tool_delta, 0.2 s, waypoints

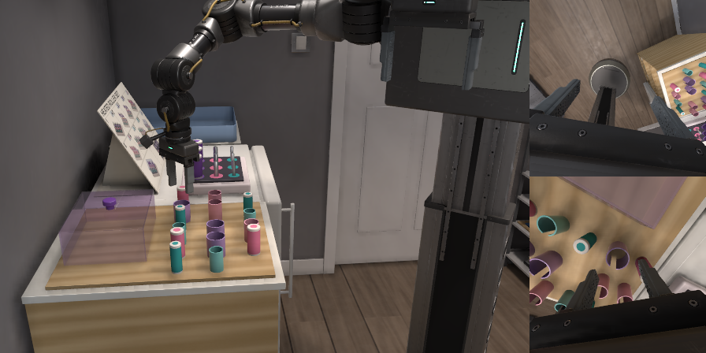R -219 510 1237, 0 100 0, -71 0 70, 62. L 241 142 768, 0 100 0, -85 0 53, 110. Base. Camera 622, 0 37 93, 100 0 0

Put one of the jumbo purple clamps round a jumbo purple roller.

R500500540499499500500 L500500500 B500500500
